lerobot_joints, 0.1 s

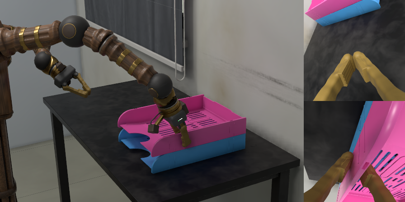R joints 111 34 -28 52 45 -46 -68, 544 -624 838, 39 3 -92, -1 100 3, 6. L joints 71 16 83 117 13 55 44, 408 -139 870, 52 -69 -50, -85 -38 -37, 0. Torso joints 342. Camera -156 -1837 1501, 41 84 -36, 89 -45 -3
{"right_j1.pos": 111.0, "right_j2.pos": 34.3, "right_j3.pos": -27.5, "right_j4.pos": 52.2, "right_j5.pos": 44.9, "right_j6.pos": -46.1, "right_j7.pos": -68.3, "right_grip.pos": 6, "left_j1.pos": 70.7, "left_j2.pos": 16.3, "left_j3.pos": 83.3, "left_j4.pos": 117.3, "left_j5.pos": 13.4, "left_j6.pos": 54.9, "left_j7.pos": 43.6, "left_grip.pos": 0, "t1.pos": 341.7}

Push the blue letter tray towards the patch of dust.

{"right_j1.pos": 116.6, "right_j2.pos": 29.4, "right_j3.pos": -26.0, "right_j4.pos": 65.0, "right_j5.pos": 47.4, "right_j6.pos": -40.6, "right_j7.pos": -71.2, "right_grip.pos": 0, "left_j1.pos": 61.5, "left_j2.pos": 13.7, "left_j3.pos": 85.6, "left_j4.pos": 116.0, "left_j5.pos": 1.1, "left_j6.pos": 61.3, "left_j7.pos": 51.9, "left_grip.pos": 0, "t1.pos": 342.2}
